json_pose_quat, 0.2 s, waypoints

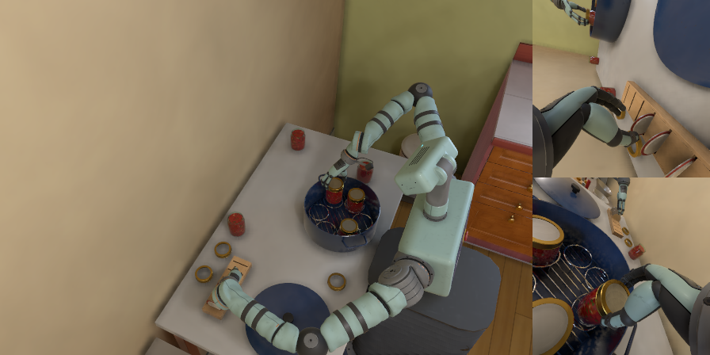R 417 -164 981, 0 0 -100, 69 72 0, 58, tips 12 4 105, 18 75 105, 4 74 105. L 604 353 924, 49 -1 -87, 2 100 0, 41, tips 13 -13 104, 18 -67 105, 4 -68 106. Base. Camera 105 937 2345, 32 -57 -76, -90 -44 -4
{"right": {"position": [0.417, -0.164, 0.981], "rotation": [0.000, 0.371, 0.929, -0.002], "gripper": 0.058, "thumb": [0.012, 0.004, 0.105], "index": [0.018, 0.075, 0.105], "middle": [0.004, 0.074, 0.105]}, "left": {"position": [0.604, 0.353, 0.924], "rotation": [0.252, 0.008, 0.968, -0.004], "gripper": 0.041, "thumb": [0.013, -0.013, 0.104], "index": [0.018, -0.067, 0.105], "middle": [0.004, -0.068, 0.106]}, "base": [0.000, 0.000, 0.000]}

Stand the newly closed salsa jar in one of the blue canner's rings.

{"right": {"position": [0.416, -0.165, 0.956], "rotation": [0.001, 0.372, 0.928, -0.002], "gripper": 0.042, "thumb": [0.014, 0.030, 0.102], "index": [0.017, 0.056, 0.104], "middle": [0.004, 0.066, 0.104]}, "left": {"gripper": 0.026, "thumb": [0.013, -0.021, 0.104], "index": [0.018, -0.060, 0.105], "middle": [0.004, -0.061, 0.106]}}
